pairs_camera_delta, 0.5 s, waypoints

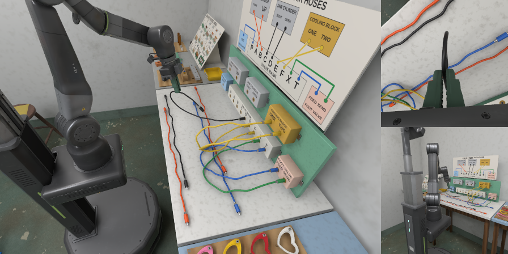R -58 -166 863, 23 77 59, 33 -64 70, 5. Base. Camera 1439, 0 -74 -68

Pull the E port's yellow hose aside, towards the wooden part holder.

position x=+39 y=+29 z=+77 rotation rx=-0.1 ry=-25.0 rz=-23.0 grip=-5
